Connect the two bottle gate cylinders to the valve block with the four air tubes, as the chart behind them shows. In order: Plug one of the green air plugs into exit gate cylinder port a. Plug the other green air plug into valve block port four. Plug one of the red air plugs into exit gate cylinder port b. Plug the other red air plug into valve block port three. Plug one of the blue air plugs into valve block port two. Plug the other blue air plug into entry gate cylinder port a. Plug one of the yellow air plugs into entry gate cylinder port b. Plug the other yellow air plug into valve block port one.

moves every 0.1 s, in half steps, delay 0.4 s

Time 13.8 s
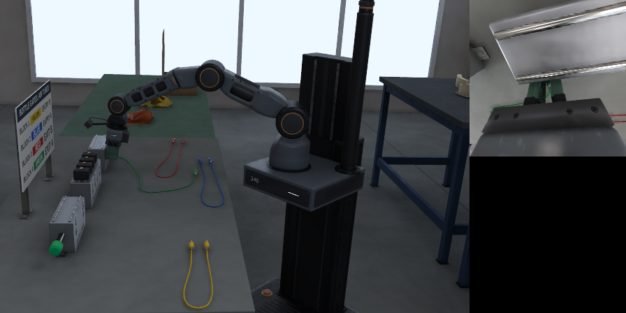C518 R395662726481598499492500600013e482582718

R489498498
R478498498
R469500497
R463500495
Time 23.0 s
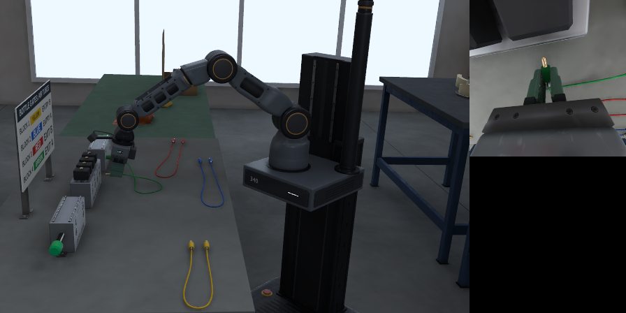C518 R407661681479598499492500600013e490572698

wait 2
R494500506
R485500512
R481500511
R481500507
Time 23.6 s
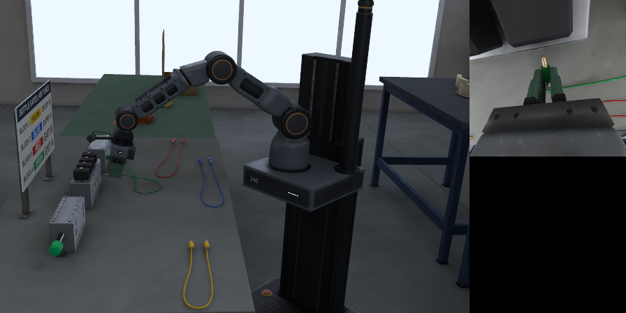C518 R406661681479598499492500600013e489572698

R482498503
R483500501
R482500498
R481500497499500502500
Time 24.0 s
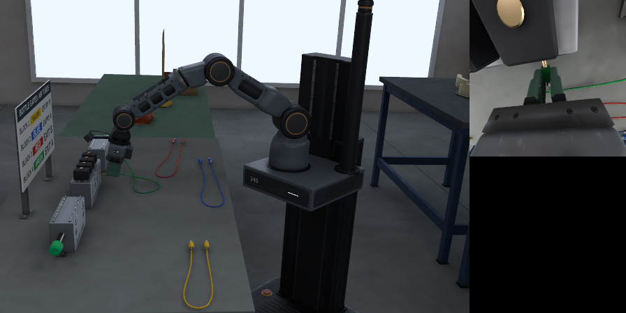C518 R403661683480598499492500600013e488574698

R478500498
R475500498
R466500497499500502500
R466500497
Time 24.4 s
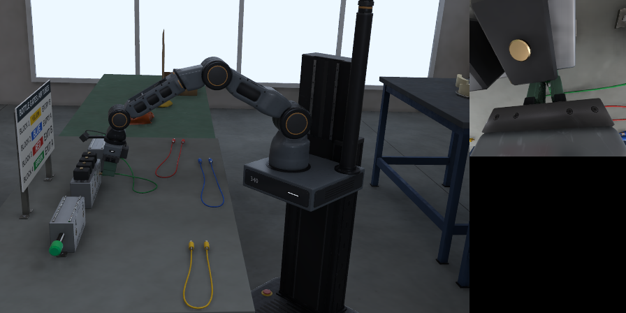C518 R400661683480598499492499600013e486577698

R464500496
R467500496
R478500498
R488500500
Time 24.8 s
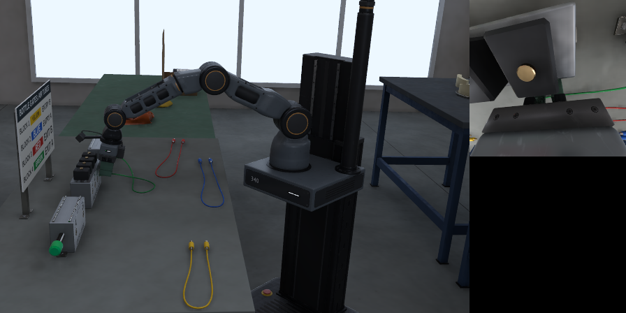C518 R398661683482598499492500600013e484582698

R497500501
R503500502
R504498500
hold
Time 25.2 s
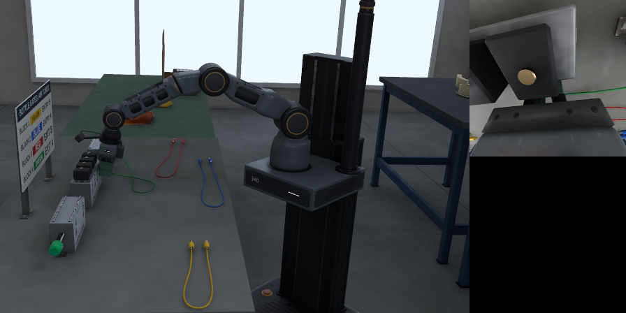C518 R398661683482598498492500600013e483583698

R504498500
hold
R504498500500500500517
hold
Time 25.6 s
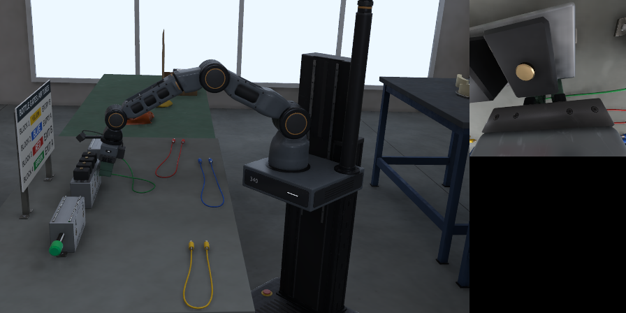C518 R398662683479598498492500600013e485580699

hold
hold
hold
hold
hold
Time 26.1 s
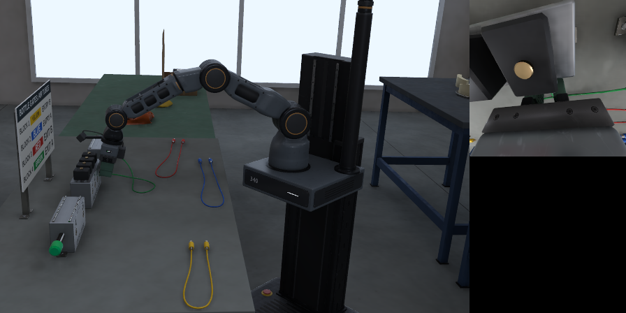C518 R398661683479598498492500600027e485579699

hold
R511482502
R523462508500502500500
R537446531500510500500
R548448559500522500500
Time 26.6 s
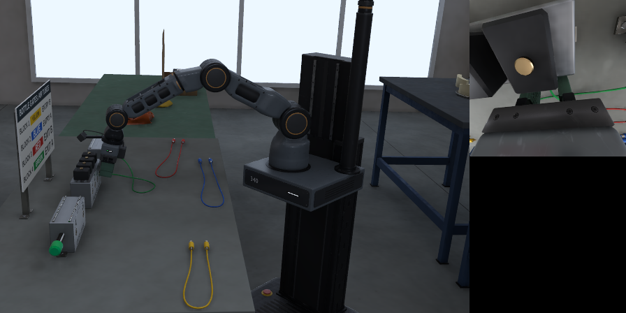C518 R398661683479598498492500600030e485579699

R548464592500534500500
R543484615500544500500
R536498625501548498500
R533504626501548498500
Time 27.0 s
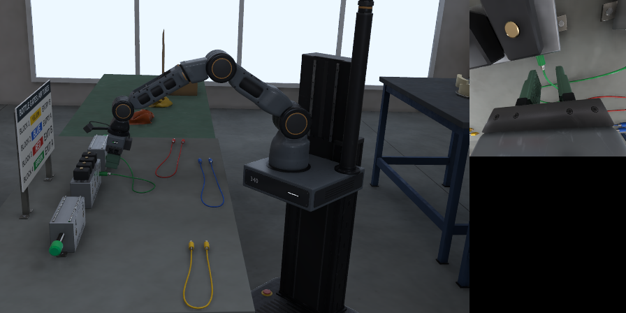C518 R404653687479598499497500600030e489572700

R533506626501548498500
R532506628502548501500
R535506627502548501500
R535506627501548498500
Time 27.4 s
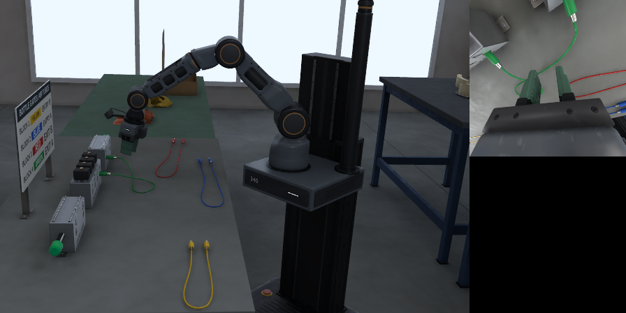C518 R413650712480598505528501596030e497561709

R533506626501548498500
R533506626501548498500
R534506624500548500500
R534506624502548501500
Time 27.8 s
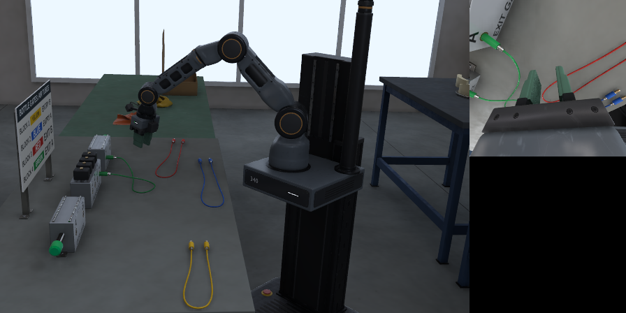C518 R421651739483598512560501580030e500559719

R533506626503548499500
R533506626501548498500
R534508624500548500500
R532512620500546500500
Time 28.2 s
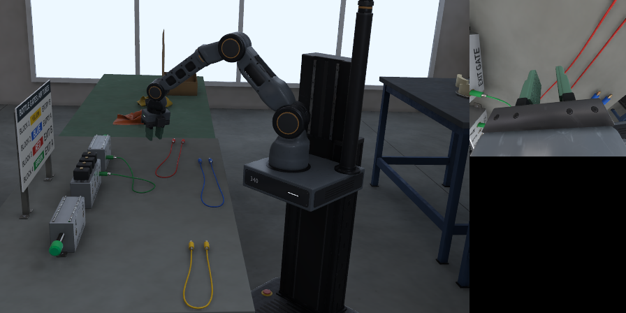C518 R429653766488598517584501554030e502560730

R527522605503540499500
R523532586503532499500
R517534556500520500500
R508530531500510500500
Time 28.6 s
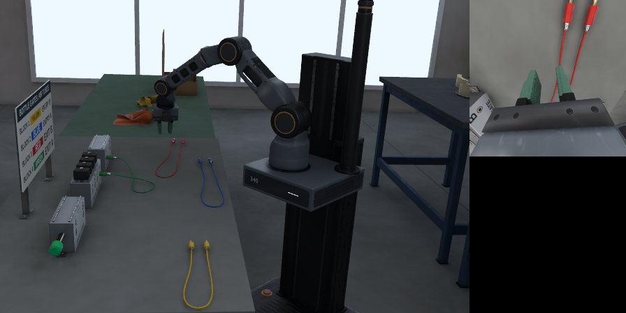C518 R436654792495598520598500521030e502565742

R503522514
R501512506
R501504503
R500502500
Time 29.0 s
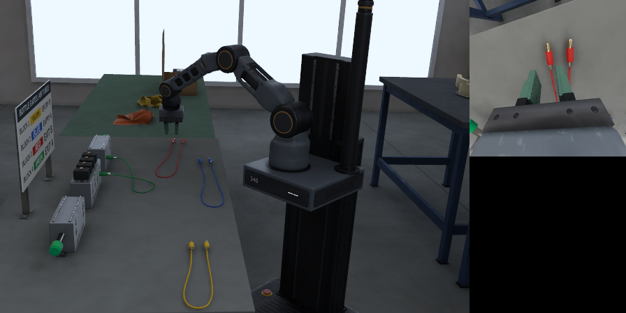C518 R441661809500598520600500501030e501573751

R500502500
hold
hold
hold
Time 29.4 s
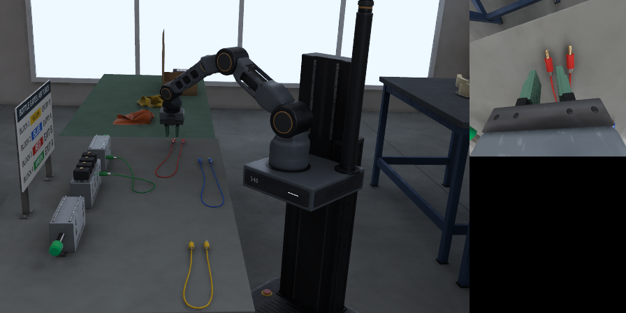C518 R441663810500598521600500500030e500575753

hold
R503510502500502500500
R505522503
R505532503
R503530502
R502524501
R500514500
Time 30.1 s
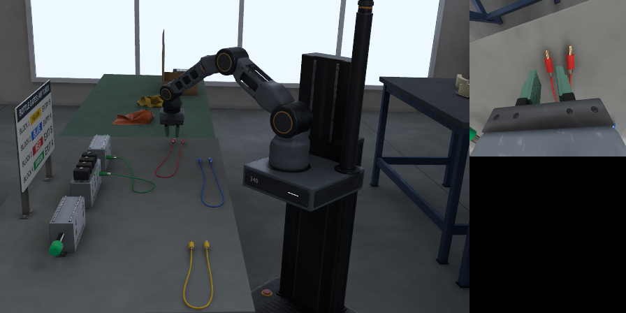C518 R441664810500598521600500500030e500576753

R500506500
hold
hold
R500500500500500500470
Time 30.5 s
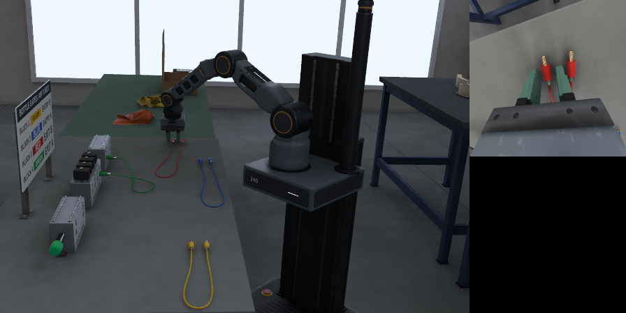C518 R442670811500598521600500499030e499578755

hold
hold
hold
hold
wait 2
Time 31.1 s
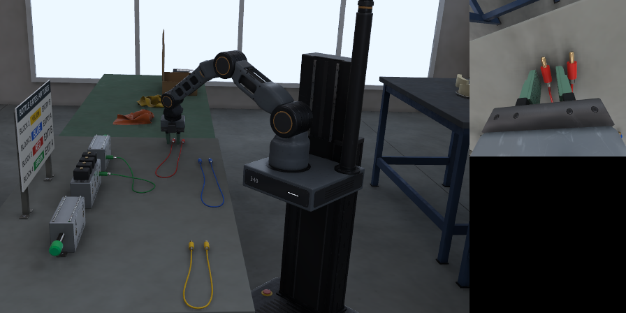C518 R442671811500598521600500499030e498579755

hold
hold
hold
R500478500
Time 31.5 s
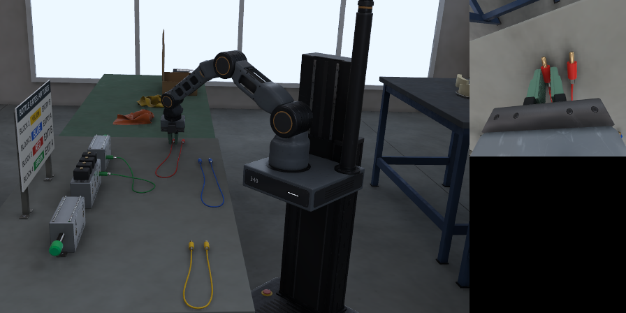C518 R442671811500598521600500499013e498579755

R498454496500494500500
R491432485500474500500
R482426469500454500500
R469438445500440500500
R459458424500434500500
R453482410500430500500
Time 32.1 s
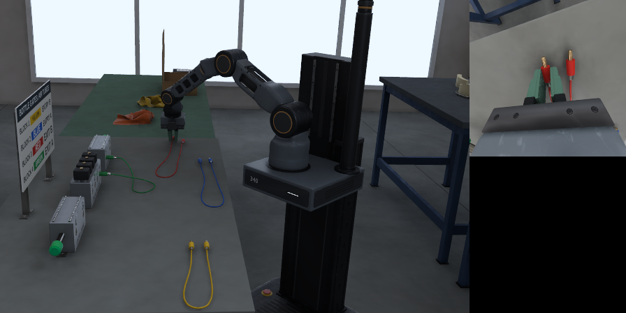C518 R442666811500598521600500501013e500576754

R451494407497430501500
R451502407497430501500
R451502407500430500500
R452504405500430500500
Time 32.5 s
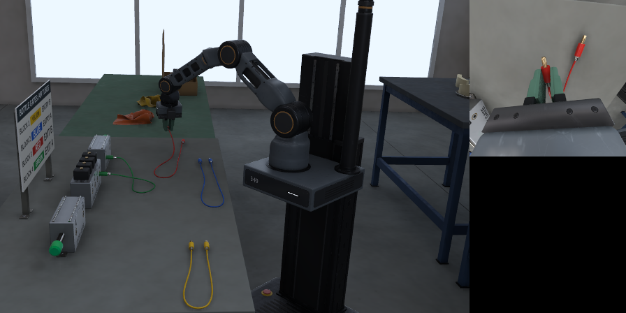C518 R436654800492598520591500540013e502567746

R449504405499430502500
R445508408497430501500
R441514414498432499500
R439522428500444500500
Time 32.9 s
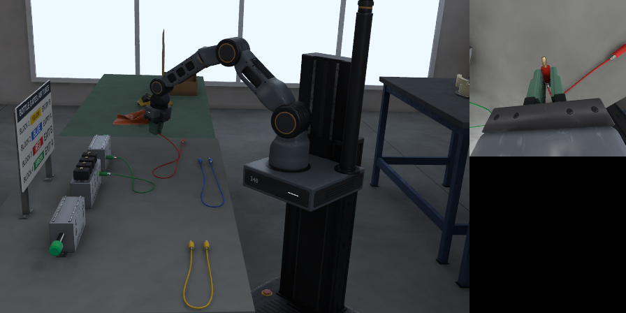C518 R425653780483598513559500581013e500565739

R440526445499458502500
R452524467499478502500
R464520482
R479514491
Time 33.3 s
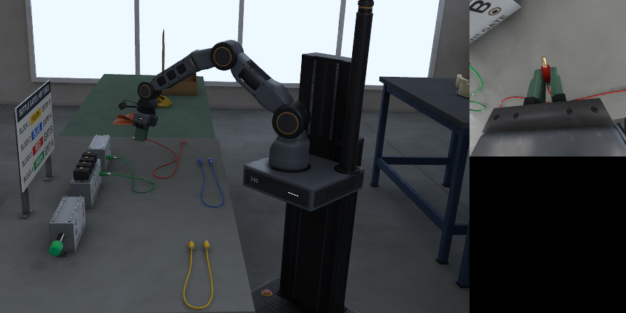C518 R413655760480598502512500599013e494568733

R488508497500500500500
hold
R498500499
hold
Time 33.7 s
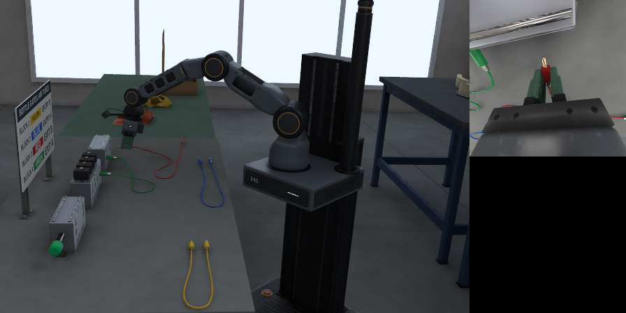C518 R403660752479598498492500600013e487577731

hold
hold
hold
hold
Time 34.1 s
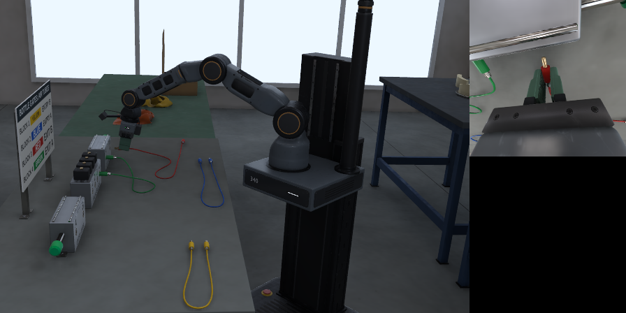C518 R401661751479598498492500600013e486579730

R493500507
R485502512
R481502511
R481500507
R482500503
R481500500
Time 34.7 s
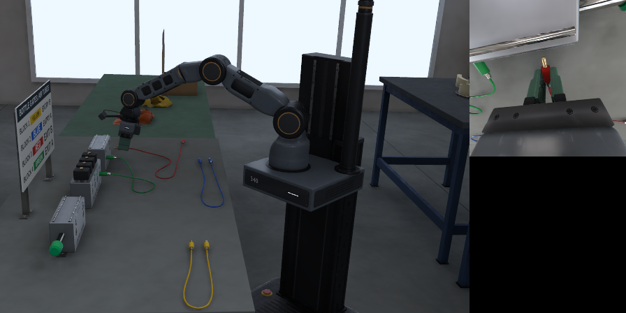C518 R400661752479598498492500600013e486580731

R481500497
R481500497
R478500498
R475500498
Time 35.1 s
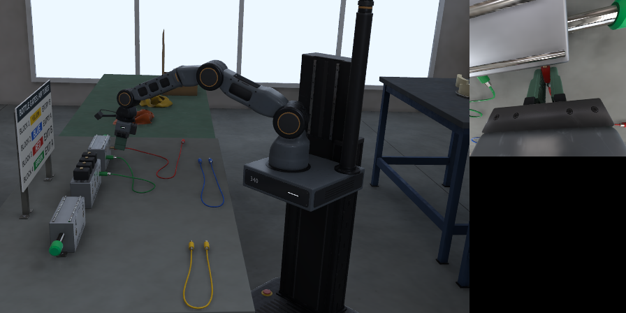C518 R396662753480598498492500600013e483586732

R469500497
R466500497
R463500498
R468500498
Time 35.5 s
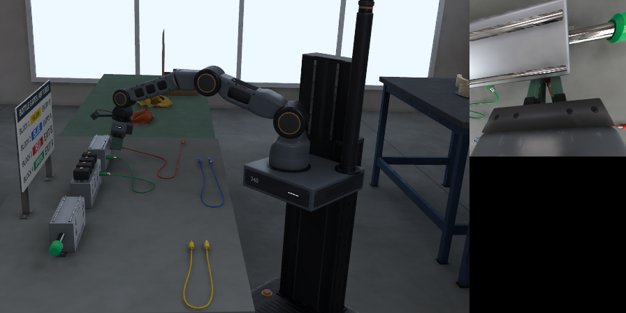C518 R393661753480598498492500600013e481590732

R477500499
R487500501
R497500501
R503500499
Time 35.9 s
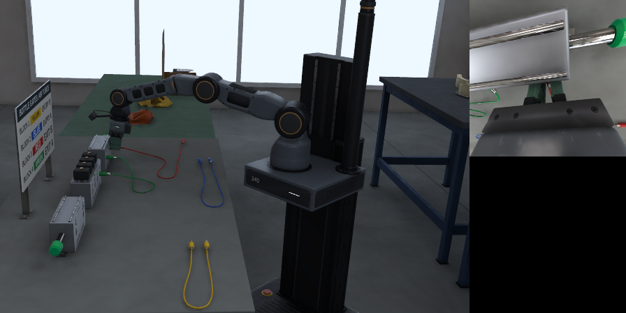C518 R392661753484599497492501600013e479597732

R503498499
R503498499
hold
hold
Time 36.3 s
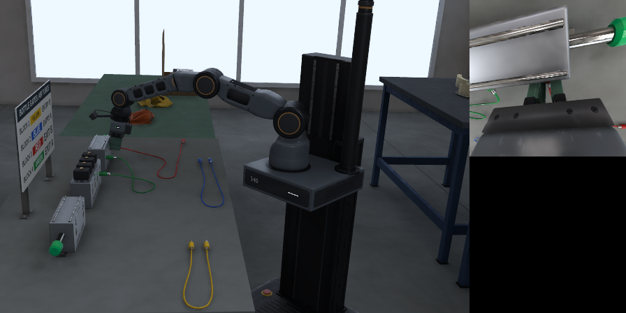C518 R392662753480598498492500600013e480592732

R504498498500500500517
hold
hold
hold
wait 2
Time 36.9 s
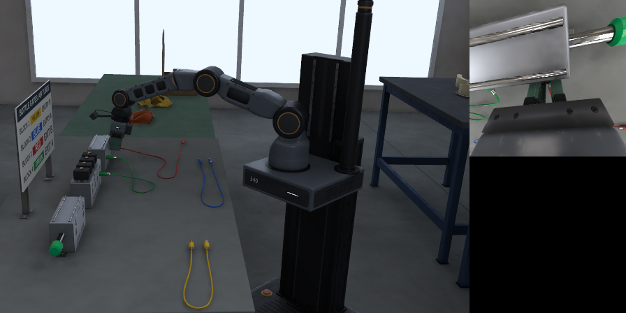C518 R392662753480598499493500600013e481591731

hold
hold
R511482502
R525462506500502500500
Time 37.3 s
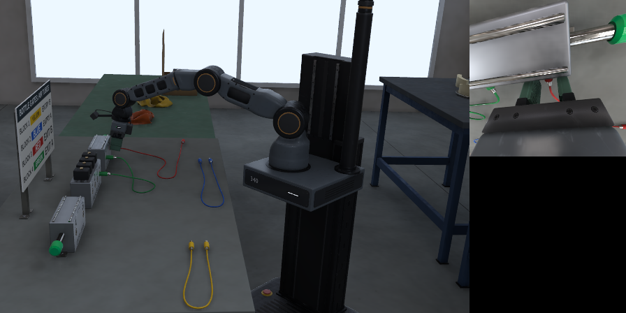C518 R393661753480598498492500600030e481590731

R547448523499516502500
R565450539500534500500
R574466559500550500500
R575484572501562498500
R576500582501570498500
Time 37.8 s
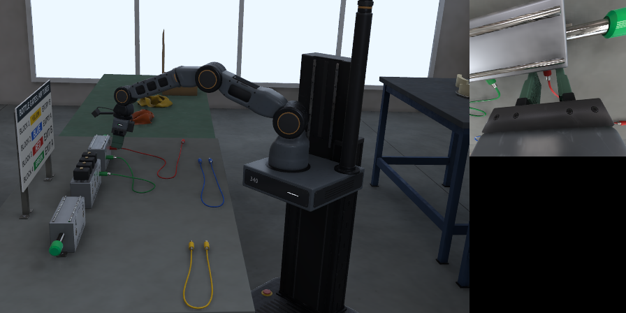C518 R396656754479598499494500600030e486581732

R575506584501570498500
R575510584500570500500
R573510582500570500500
R573508582501570498500
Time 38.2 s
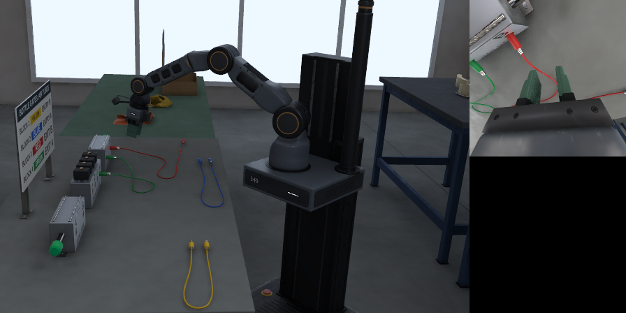C518 R410650765480598505527500596030e493570734

R575508584501570498500
R575512584501570498500
R572516580501568498500
R564526567501560498500
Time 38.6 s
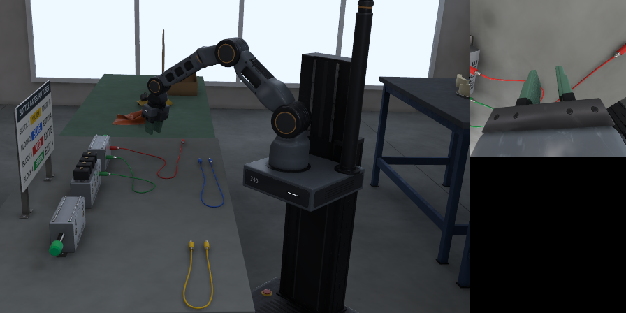C518 R428652785486598515576501565030e501565741

R553532555500550500500
R536534540500532500500
R522530526503514499500
R510522511503504499500
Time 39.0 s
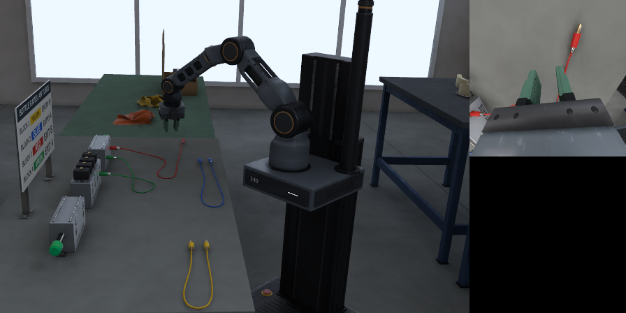C518 R442655800495598520597500526030e505565747

R505512503
R503504502
R502502501
hold
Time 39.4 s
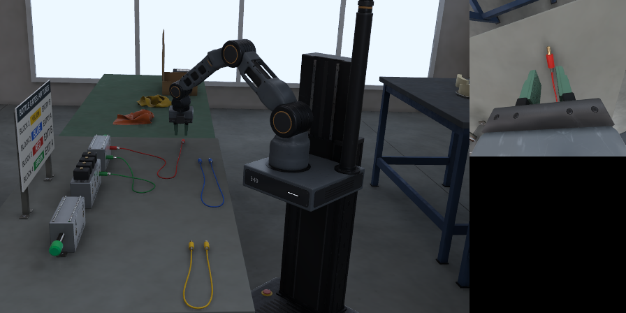C518 R451662810500598521600500501030e505568752

hold
hold
hold
hold
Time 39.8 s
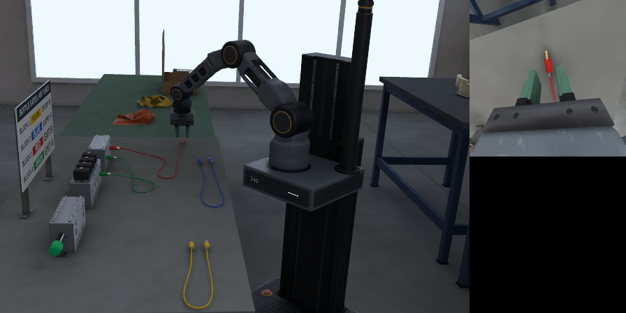C518 R452663810500598521600500500030e505569753

R502512501500502500500
R503524502
R503530502
R502528501
R500522500
R500516500
hold
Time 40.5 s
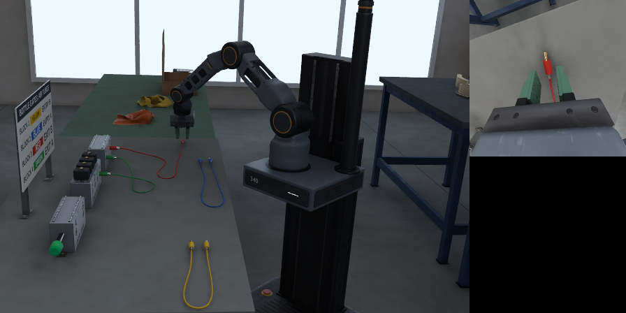C518 R452666810500598521600500499030e505570753

hold
R500500500498500499470
hold
hold
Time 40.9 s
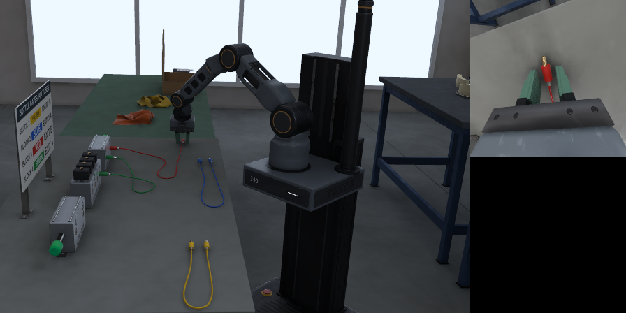C518 R452671811500598521600500499030e503572754

hold
hold
hold
hold
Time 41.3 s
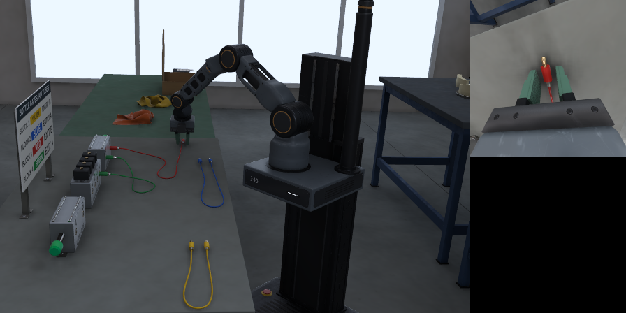C518 R452671811501598521600499499030e503573755

hold
hold
hold
R498480499
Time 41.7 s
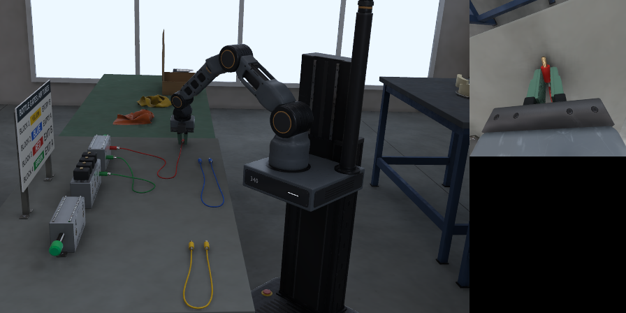C518 R452671811501598521600499499013e503573755

R499458497500498500500
R495434485499488502500
R492426469499478502500
R483434437500472500500
R479456410501466498500
R475478394500464500500
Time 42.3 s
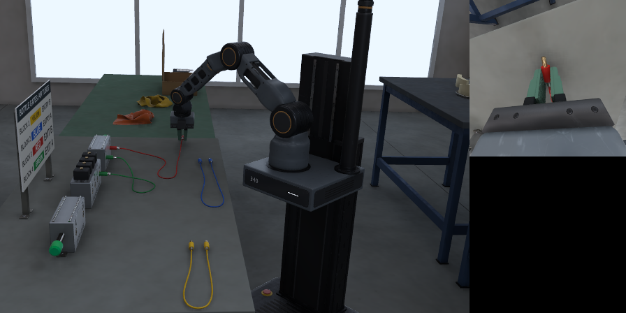C518 R452665810500598521600500501013e504571754

R473494390500464500500
R474500388498464499500
R472502387498462499500
R474502388499462502500
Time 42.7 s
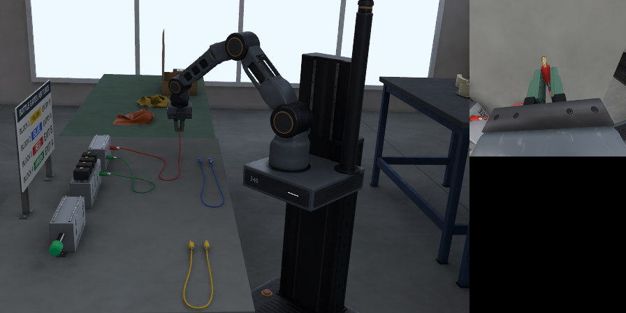C518 R448653795495598521597500523013e508561744

R473500390499464502500
R473500390498464499500
R472502387498464499500
R472502387499464502500
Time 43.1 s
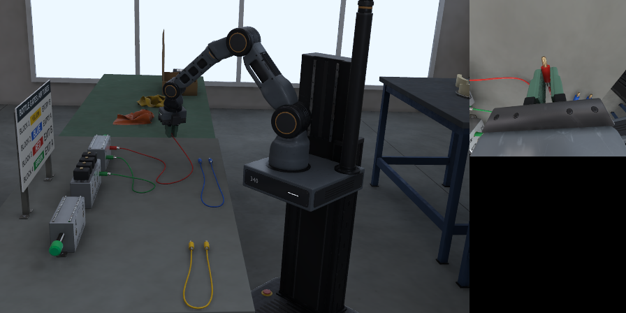C518 R442653771490598519587500549013e509555734

R474500388499464502500
R474500388498464499500
R472502387498464499500
R472502387500462500500
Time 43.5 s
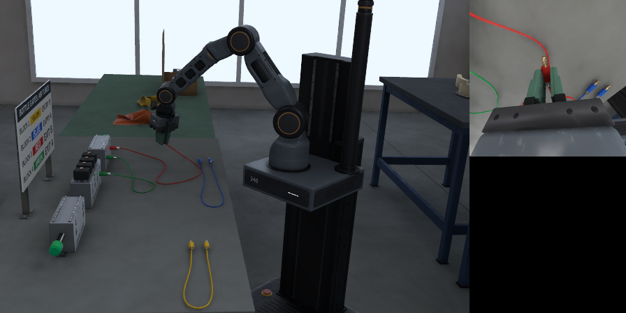C518 R435653744485598515569500573013e508553722

R474500388499462502500
R474500388497464501500
R473502390498464499500
R471502389500464500500
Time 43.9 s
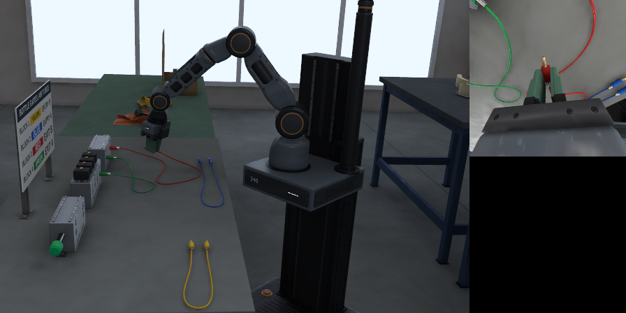C518 R430653723482598511550500587013e507553715

R472502387499464502500
R468508391499464502500
R459514398498466499500
R451522417498472499500
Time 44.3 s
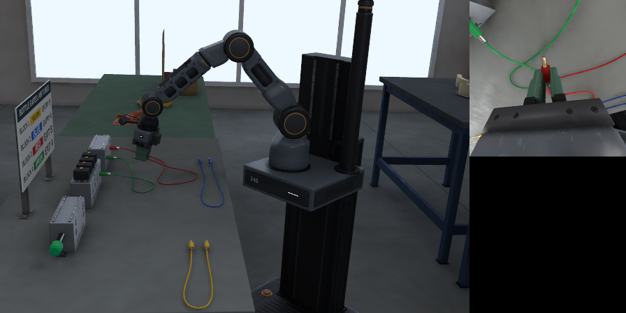C518 R424654699480598505524500597013e503556706

R451528440500482500500
R459526464499492502500
R469520482
R481512493
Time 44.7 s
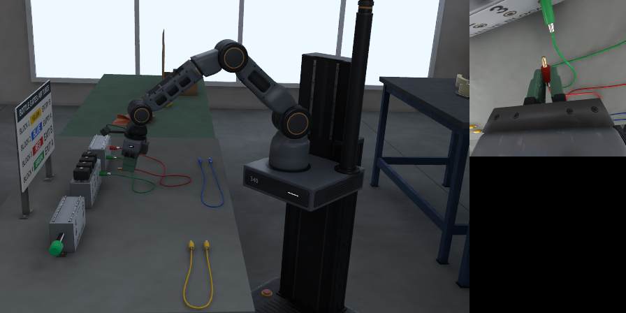C518 R416656676480598500499500600013e498563697

R489506498500500500500
R496504500
hold
hold
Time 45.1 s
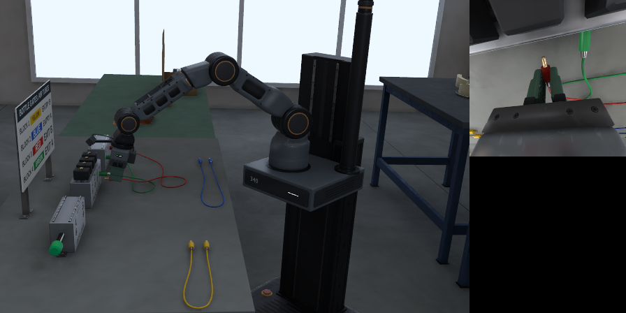C518 R408661669479598498493500600013e491573692

hold
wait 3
R492500505
R485500509
R482500510
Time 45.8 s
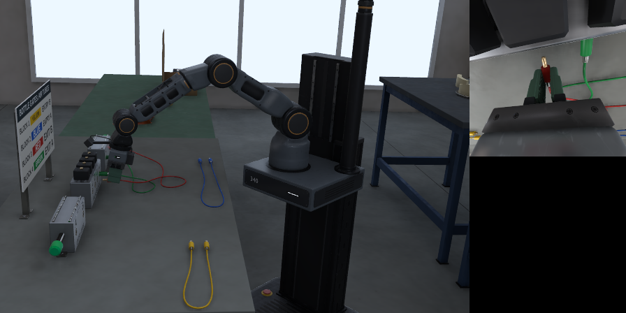C518 R407661669479598498493500600013e490574692

R481500507
R482500503
R481500500
R482500498
R479500499
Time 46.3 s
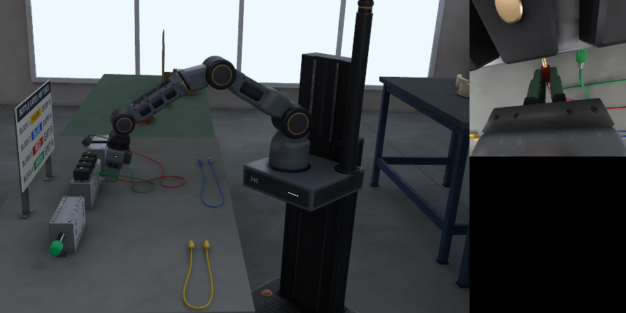C518 R405661671479598498493500600013e488576693

R475500498
R473500497
R466500497
R462500497
